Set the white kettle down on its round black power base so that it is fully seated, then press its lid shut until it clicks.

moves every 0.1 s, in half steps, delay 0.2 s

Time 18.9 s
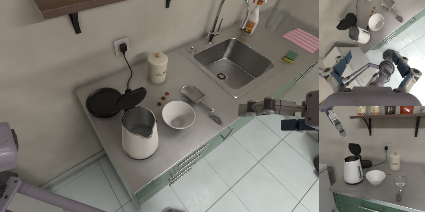C554 R555572297469584544593536496106

hold
R496504506501494497500
R491510513504484494493
R483520529505468488500
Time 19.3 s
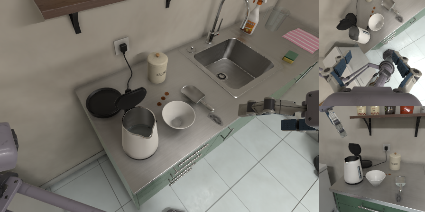C554 R555572297469584544593536497106

R474528542507452483493
R466538556510440479500
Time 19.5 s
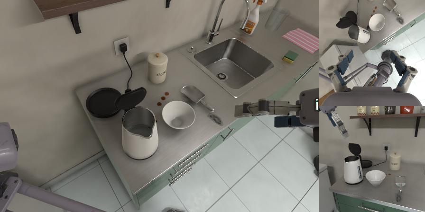C554 R554574299468585542594533505099

R459544568510434479493
R452550578509432482500
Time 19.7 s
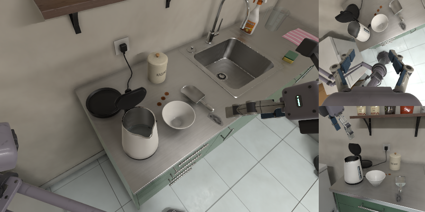C554 R551577304466586538593526524092

R448554583508430485492
R446558584505432488500
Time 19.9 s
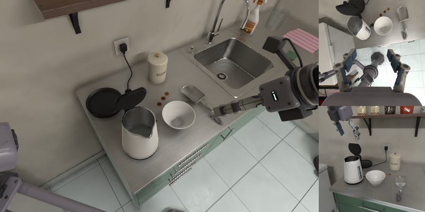C554 R547581310464587534588520542085

R444558585504434491492
R443558585504438495500
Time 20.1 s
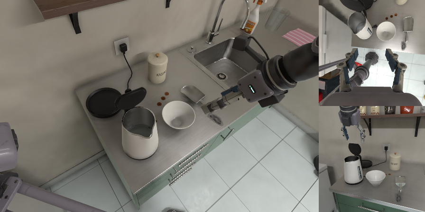C554 R541587319462589526576513564076

R443558585504440498492
R442560584501442502500
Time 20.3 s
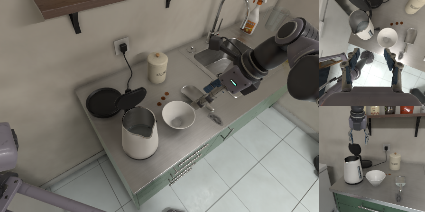C554 R534595330460590516553509584068

R441560582502444504493
R440560580504446507500
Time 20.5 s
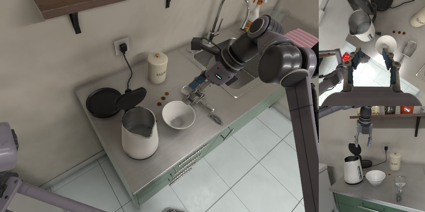C554 R527602339457590507533508594060

R437560579503446510497
R435560576503448510500
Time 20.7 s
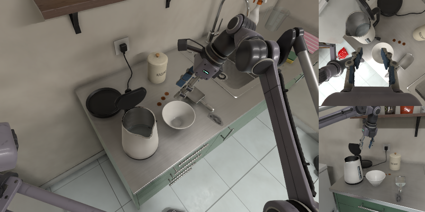C554 R521608348455590498513508599053

R434560572504448512500
R433560566505450513500
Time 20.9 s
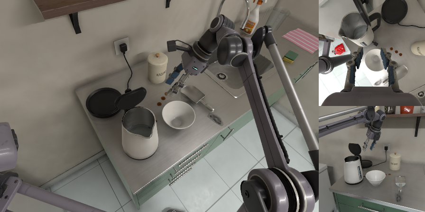C554 R516613354454588492497508600050

R434558556505456513500
R444546540505464511500
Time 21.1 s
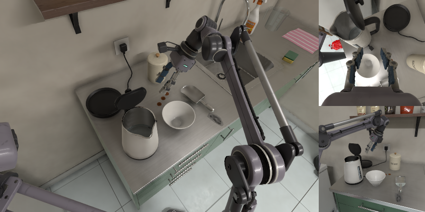C554 R507622364452586481473506596050

R461532524505474509500
R477516512503486505500
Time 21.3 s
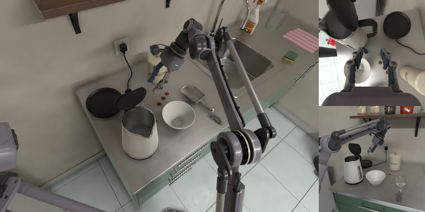C554 R500628369452584475458503591050

R491506505
hold
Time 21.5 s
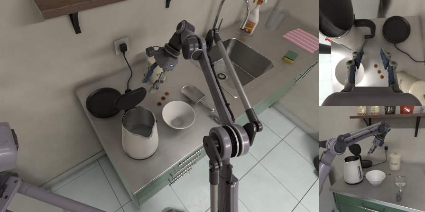C554 R496631372452583472450500587050

hold
R499500498
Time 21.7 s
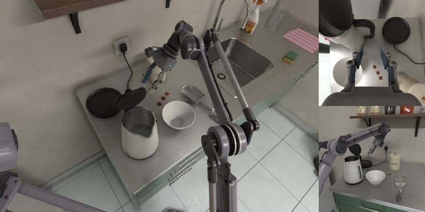C554 R496631372452583472449500586050

R488508495
R475518486
R460532478
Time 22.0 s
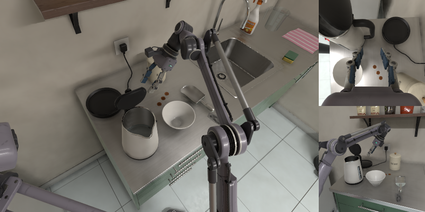C554 R496631372452583472449500586050

R447542471
R443550468
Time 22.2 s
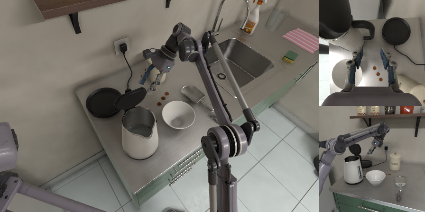C554 R494632371452583472450500586050

R446556469
R452562473
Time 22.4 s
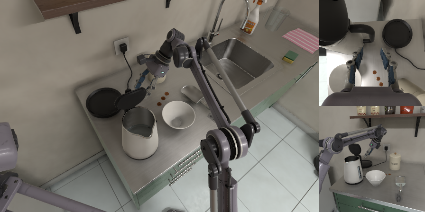C554 R487637367452583472450500586050

R456562475
R466554482
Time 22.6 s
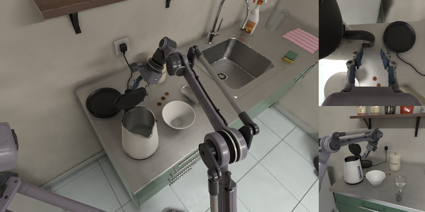C554 R481643364452583472450500586050

R474542484
R481532489
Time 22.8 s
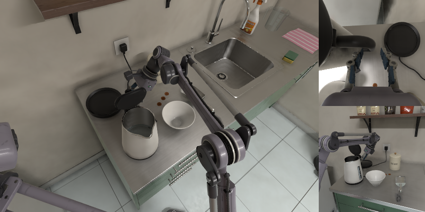C554 R478649362452583472450500586050

R484526490
R491516496
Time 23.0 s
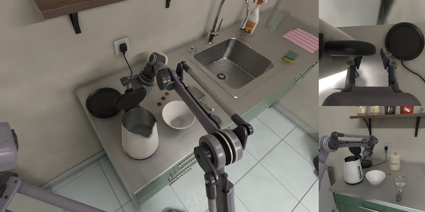C554 R474655359452583472450500586050

hold
hold
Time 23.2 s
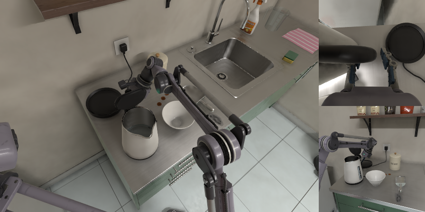C554 R472658358452583472450500586050

R500498500500500500460
R500498500500500500460
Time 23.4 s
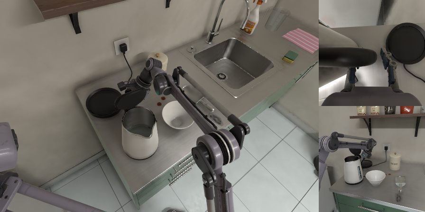C554 R471659358452583472450500586050

R500500500500500500460
R500500500500500500463
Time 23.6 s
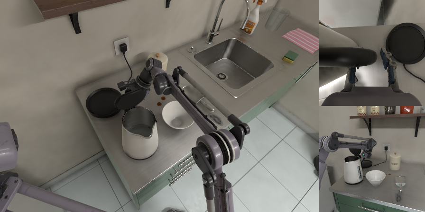C554 R471659358452583472450500586050

hold
hold
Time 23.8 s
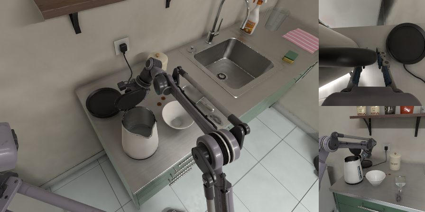C554 R471659358452583472450499586023

hold
hold
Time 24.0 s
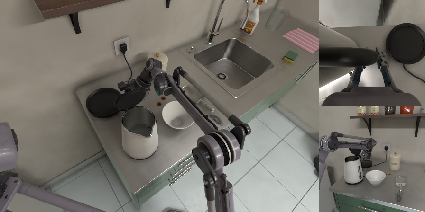C554 R471659358451583473450499586022

R501486502
R500468504496502497500
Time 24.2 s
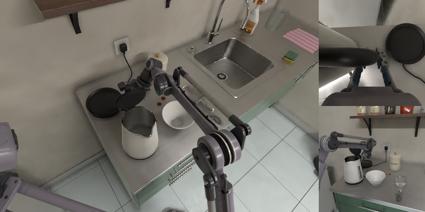C554 R472659358451583473450498586022

R497448517495510498500
R495436534491520496500
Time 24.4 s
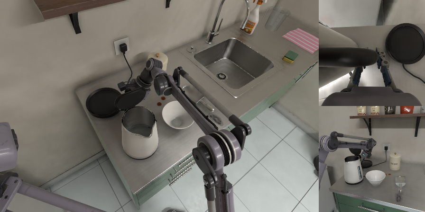C554 R471659358451583473450498586022

R494430559491532496500
R491440574492540497500
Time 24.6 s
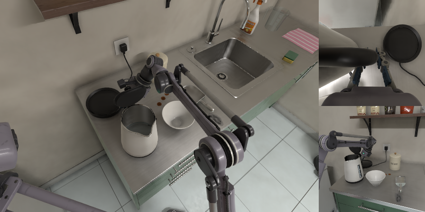C554 R471654360450583476452496588022

R489466580493546499500
R489486575493548499500
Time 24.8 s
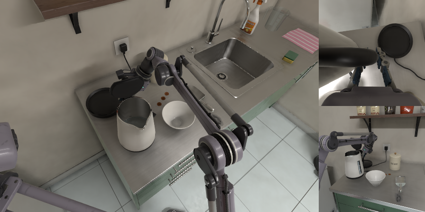C554 R470647366448583481462497592022

R490494573493546499500
R491494570491546500500
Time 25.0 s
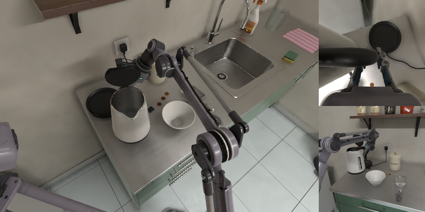C554 R469643375445583490478497598022

R491494565491546500500
R492494558491546500500
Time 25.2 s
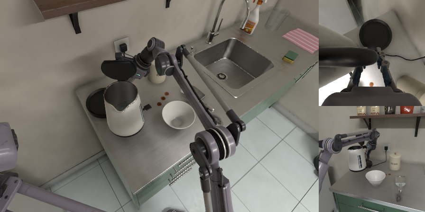C554 R468643383444583501496496600022

R490494555492546502500
R490496550492546502500
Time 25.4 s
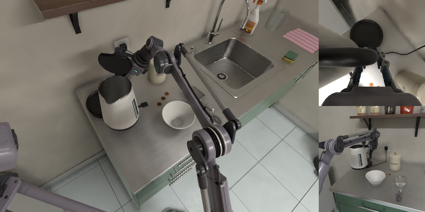C554 R467643390445583510513497599022

R487500545491546505500
R487504540491544505500
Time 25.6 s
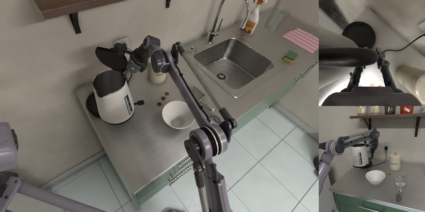C554 R466643397448583520530496595022

R483510538491538505500
R482514534493532504500
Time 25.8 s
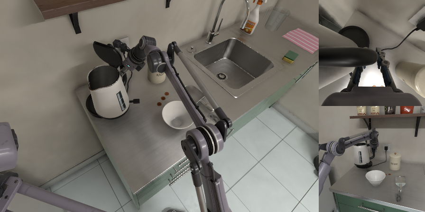C554 R465644402452583529546496589022

R483518524494520505500
R488516513492510506500
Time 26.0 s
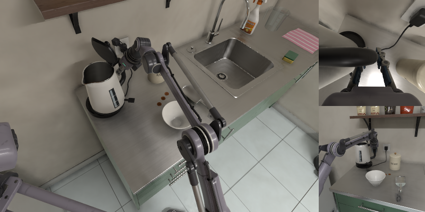C554 R463645406457583535559496581022

R498508505
hold
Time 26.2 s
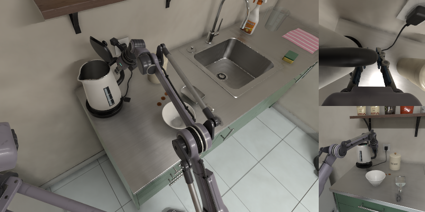C554 R461647409460583539565495576022

hold
R501494497491500509500
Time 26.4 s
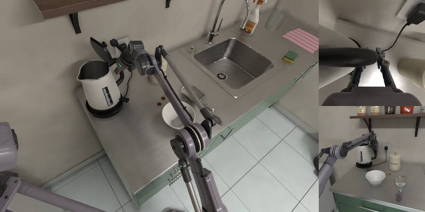C554 R460649411461583540567496574022

hold
R501494497490500507500
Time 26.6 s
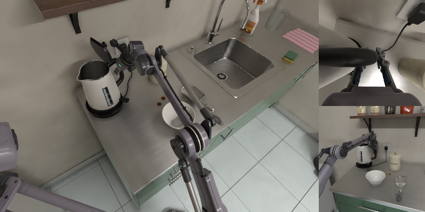C554 R460650410461583539566496575022

R501492497490500507500
hold
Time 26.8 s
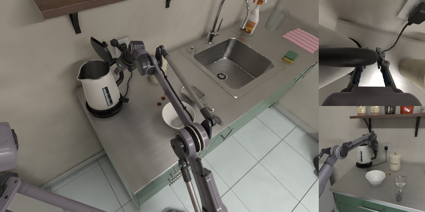C554 R460650410459583539566498575022

R503494496
hold
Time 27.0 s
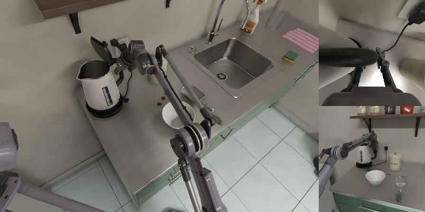C554 R460650410459583538566499575022

R501496497
R500502496494500505500
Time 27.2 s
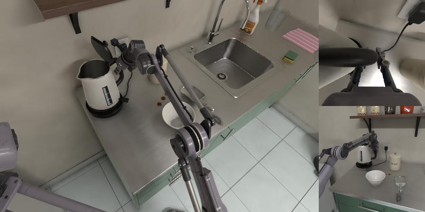C554 R460650410459583538566499575022

R500510496497500504500
R498512496496500502500
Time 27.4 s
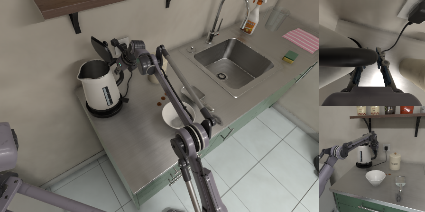C554 R460650410459583538566499575022

R499512498
R501510497
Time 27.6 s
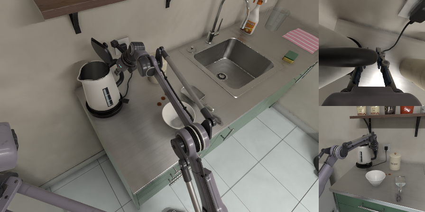C554 R460651410460583539566497575022

R501508497
hold
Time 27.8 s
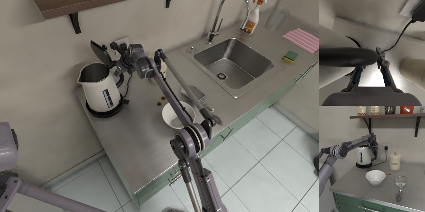C554 R460653410461583539566496575022

R501502497
hold
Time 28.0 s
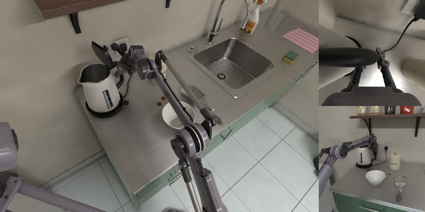C554 R460654410459583539566498575022

hold
R502494499494500505500
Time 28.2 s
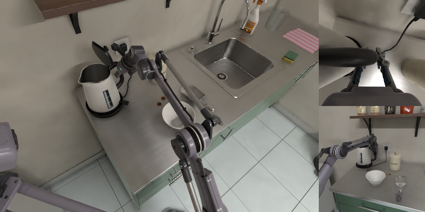C554 R460654410459583539566498575022

hold
hold
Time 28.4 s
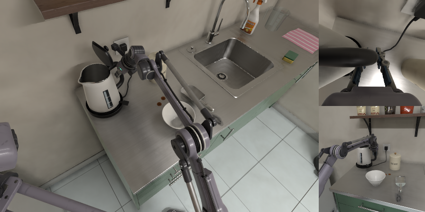C554 R460654410459583539567498575022

hold
hold
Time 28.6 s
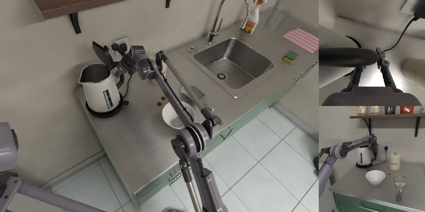C554 R460654410459583538566498575022

hold
hold
